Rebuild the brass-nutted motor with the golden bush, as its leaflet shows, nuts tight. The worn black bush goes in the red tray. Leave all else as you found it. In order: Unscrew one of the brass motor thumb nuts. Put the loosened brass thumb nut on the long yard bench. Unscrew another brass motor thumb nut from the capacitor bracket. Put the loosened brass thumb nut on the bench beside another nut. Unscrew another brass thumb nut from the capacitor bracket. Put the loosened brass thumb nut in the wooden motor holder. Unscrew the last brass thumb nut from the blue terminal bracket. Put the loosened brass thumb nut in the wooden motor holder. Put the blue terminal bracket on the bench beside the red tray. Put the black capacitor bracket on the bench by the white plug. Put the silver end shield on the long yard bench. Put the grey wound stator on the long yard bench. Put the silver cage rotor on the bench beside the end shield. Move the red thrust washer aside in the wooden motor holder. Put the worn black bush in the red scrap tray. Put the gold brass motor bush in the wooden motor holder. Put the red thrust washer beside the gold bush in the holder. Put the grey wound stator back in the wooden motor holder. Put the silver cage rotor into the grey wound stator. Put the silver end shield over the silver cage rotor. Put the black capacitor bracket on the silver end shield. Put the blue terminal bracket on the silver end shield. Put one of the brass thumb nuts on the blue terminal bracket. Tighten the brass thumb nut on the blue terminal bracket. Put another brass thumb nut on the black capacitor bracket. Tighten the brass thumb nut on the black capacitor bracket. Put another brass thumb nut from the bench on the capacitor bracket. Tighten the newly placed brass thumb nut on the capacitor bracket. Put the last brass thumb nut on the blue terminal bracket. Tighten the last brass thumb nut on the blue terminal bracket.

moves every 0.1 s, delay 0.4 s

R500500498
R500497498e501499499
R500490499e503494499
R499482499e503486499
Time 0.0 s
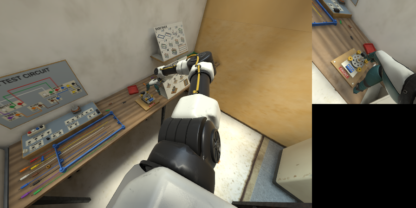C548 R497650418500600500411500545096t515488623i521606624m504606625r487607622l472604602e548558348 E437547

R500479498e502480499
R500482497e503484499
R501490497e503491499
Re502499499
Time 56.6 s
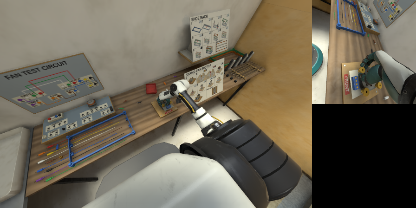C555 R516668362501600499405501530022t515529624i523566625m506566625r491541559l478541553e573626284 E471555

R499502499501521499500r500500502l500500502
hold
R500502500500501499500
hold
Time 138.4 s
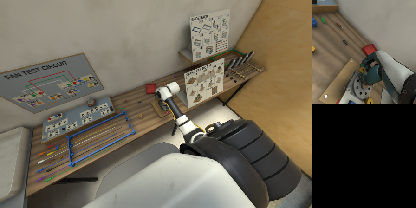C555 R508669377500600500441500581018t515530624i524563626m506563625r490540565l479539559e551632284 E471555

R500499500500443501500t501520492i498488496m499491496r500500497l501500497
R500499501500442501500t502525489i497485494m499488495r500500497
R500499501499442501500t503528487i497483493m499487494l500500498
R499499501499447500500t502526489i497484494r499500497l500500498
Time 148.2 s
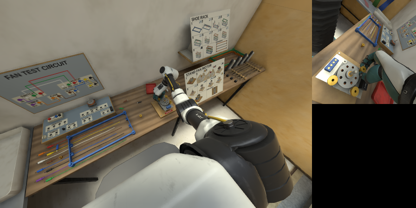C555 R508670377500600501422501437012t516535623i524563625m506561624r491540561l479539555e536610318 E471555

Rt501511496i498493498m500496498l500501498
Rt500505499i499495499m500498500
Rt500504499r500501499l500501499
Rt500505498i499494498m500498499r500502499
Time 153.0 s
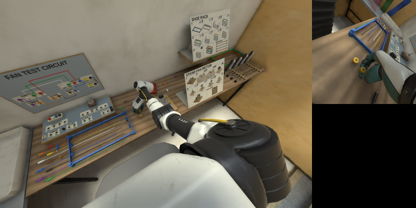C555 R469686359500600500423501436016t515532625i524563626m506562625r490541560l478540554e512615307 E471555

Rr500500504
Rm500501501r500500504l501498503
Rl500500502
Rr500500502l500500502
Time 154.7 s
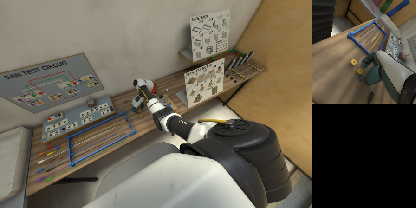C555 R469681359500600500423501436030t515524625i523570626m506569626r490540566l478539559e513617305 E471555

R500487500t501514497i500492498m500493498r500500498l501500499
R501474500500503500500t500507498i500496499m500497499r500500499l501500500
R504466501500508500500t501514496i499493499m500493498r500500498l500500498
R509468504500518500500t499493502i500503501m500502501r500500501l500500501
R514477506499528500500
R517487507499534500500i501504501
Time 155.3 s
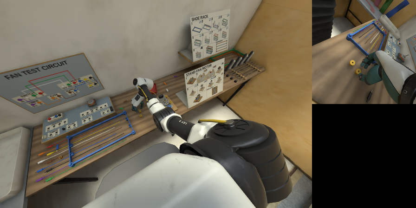C555 R469678359500600501423501437017t515533623i523564624m506565624r490540565l479539559e513617305 E471555

R518493508500535500500
R518497507500535500500
R517498508500536500500
R517498508500536500500
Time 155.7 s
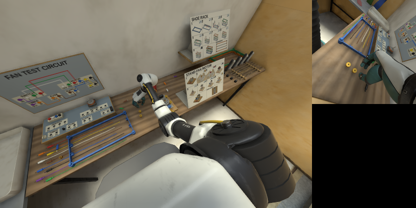C555 R473666361500600500408500461021t515529624i523566625m506566625r490540566l479539559e520622301 E471555

R517497508501535500500
R517497507501536500500
R517497507500536500500
R517498507500536500500
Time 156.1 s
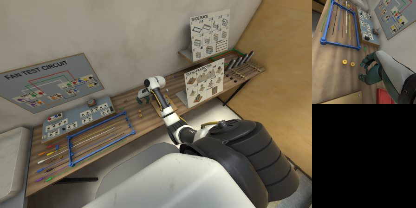C555 R481664365500600500401500515024t514527625i524566625m506566625r490540566l479539559e532630291 E471555

R517498508500535499500
R517498508500535499500
R517497508500536499500
R517497508500536499500
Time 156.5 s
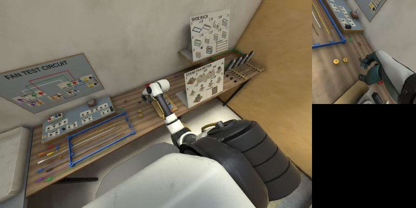C555 R487663368500600500417500555024t514527625i524566625m506566625r490540566l479539559e535633285 E471555

R517497508500536499500
R517498508500536499500
R517498508500536499500
R517498508500536499500
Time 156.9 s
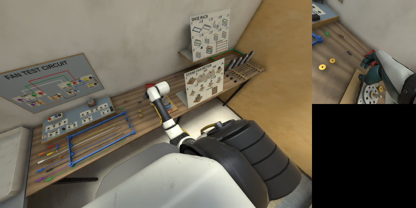C555 R494661371499600500453500588024t514527625i524566625m506566625r490540566l479539559e534635279 E471555

R517497508500536499500
R516497508500536499500
R516497508500536499500
R517497508500535499500
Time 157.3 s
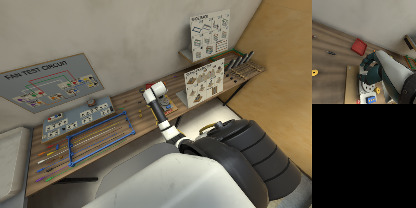C555 R501660375499600500500500600024t514527625i524566625m506566625r490540566l479539559e529634278 E471555

R517497508499535499500
R517497508499536499500
R517497508500536499500
R517498508500536499500
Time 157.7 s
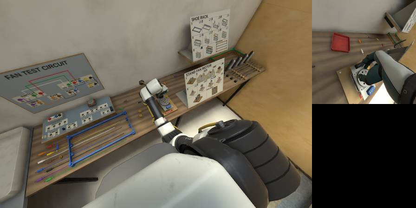C555 R508658378499600500548500588024t514527625i524566625m506566625r490540566l479539559e524632283 E471555

R517500508500535500500
R516510507500532500500
R514520506500528500500
R508526503500518500500
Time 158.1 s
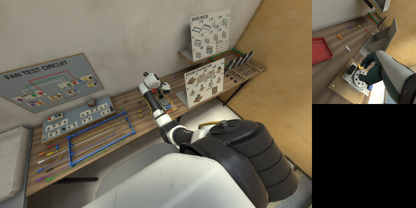C555 R516657382500600500584500555024t514527625i524566625m506566625r490540566l479539559e521628292 E471555

R503525501
R500521499
R500514499500500500500
R499507499
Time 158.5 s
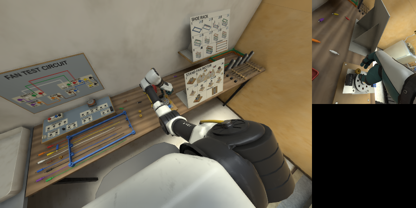C555 R522662385500600500599500516024t514527625i524566625m506566625r490540566l479539559e520621303 E471555

R499503499
hold
hold
hold
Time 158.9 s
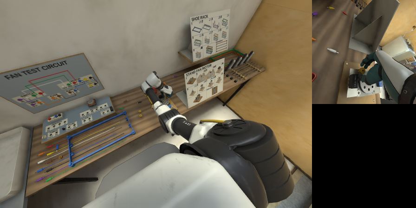C555 R522669385500600500599500512024t514527625i524566625m506566625r490540566l479539559e520620304 E471555

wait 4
R499500499500499499500t501506499i500498500m500498500
R499500498501495499500t502522493i499490497m500491497r500500498l500500498
R499501498501475500500t501507498i499497499m500498499r499500500l501500500
R500501498500452500500t502522492i498490497m500490496r500500498l500500499
R501500498500438500500t504535483i497484494m499483492r500500497l500500497
R501500498500435500500t505543475i497479491m499478489l501500497
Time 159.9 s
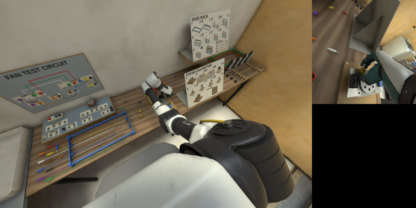C555 R522670385500600500599500513023t515528624i524566625m506566625r490540566l479539559e519620304 E471555

R502500499501435500500t504541476m499480490r500500497
R502500499501435500500t503538479i498480492m501482492r500500497l501501498
R502499500501438501500t501533483i499483494m502487494l500500498
R501499501500441501500t498527488i499487496m502491496r500500497l500500498
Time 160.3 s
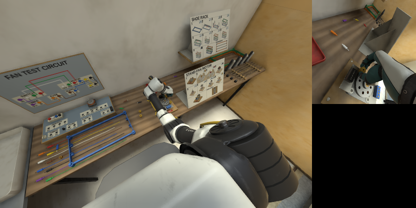C555 R522670385500600500579500562012t517535623i523561624m506562624r490540564l479539558e528629293 E471555

R499499500501458501500t496520492i498491497m500493497r500501497l500500498
R499499500501480501500t495513495i498494498m500496498l500501498
Rt496509497i498496499m500498499r500501498l500501498
R499500501500499500500t497505498i499498499m500498499r500501499
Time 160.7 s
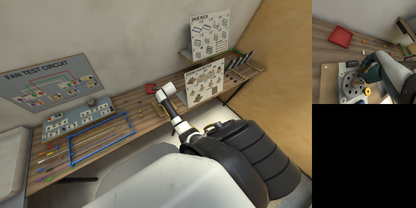C555 R522670384500600500504500600010t519535623i524561624m506560624r490540560l479540554e548633285 E471555

Rl500501499
Rt499508498i499497499r499502499
Rt499506498r500501500
R500500500500501500500t500502500i500499500m500499500r500499500
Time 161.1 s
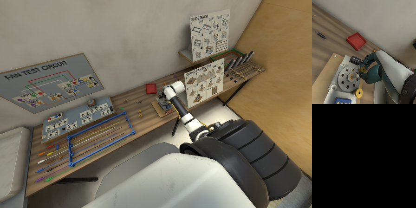C555 R522669384500600500467500594013t515534623i524562625m506562625r490541557l478540552e557630286 E471555

R500500500500508500500t500499500i500502500m500502500l500499500
R499500500500527500500t500497500i500503500m500503500r500499500
R499501500500545500500m500503500
R498501499500557500500i500501500m500501500
R498501500500562499500
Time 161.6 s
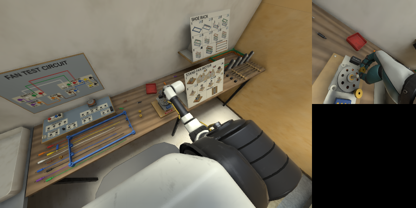C555 R522669384500600500467500594014t515533624i524562625m506562624r490542556l478541551e557630287 E471555

R497500500500565499500i500499500
R498500500500565499500t500498500i500500501r500499502l501500501
R498500500500565498500i500501500m500501500r500499506l501499505
R499500500500562498500i500501500
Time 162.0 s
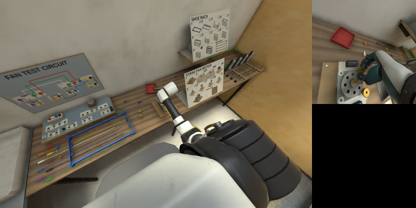C555 R522669384499600500518500598020t515530624i524565625m506565625r490541556l478540551e545633285 E471555

R499499500500543498500m500501501
Ri500501500r500501503l500500502
R500500498499505500500t500499500r500500502l500500502
Rr500500502
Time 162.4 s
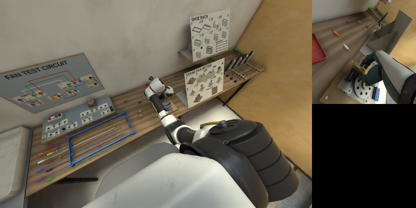C555 R522670385499600500587501548021t515529624i524565625m506565625r490540559l478540553e525627295 E471555

Rr500500502l500500502
R499501499500499500500t500503501i500496501m501495500l500500502
hold
R499501499500487500500t500504500i500496500m500496500
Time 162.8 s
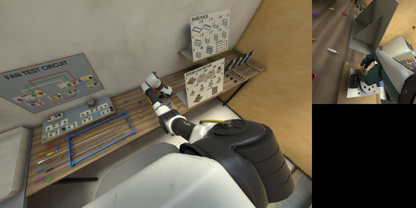C555 R522669385500600500599500512023t515528624i524566625m506566625r490540564l478539557e519620304 E471555

R499501499500465500500t501510497i499495498m499495498l501500500
R500501498500445500500t500502500i499499500m500499500
R500500498500437500500i500499500
R501500499501436500500t500503499i499498499m500498499
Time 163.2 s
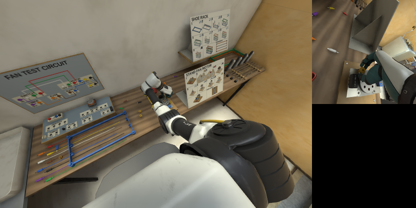C555 R522669385500600500599500513019t515529625i524564626m507563626r490540566l478539559e520620304 E471555

R500501499501435501500t500510497i499494498m500496498r500500498l500500498
R500500499500436501500r500500497
R500500499500440501500t500508498l500500497
R499500500501447501500r500500497
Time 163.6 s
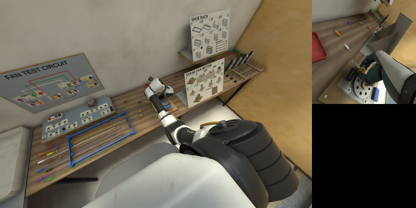C555 R522669385500600499573500569016t515531625i524563626m506562626r490540566l479539559e529630291 E471555

R499500499501468501500r500500497l501501498
R499500499500487501500t500507498i499496499l501501498
Rt500506498m500498499r499500497l500501498
Rt500505498i500497499l500500498
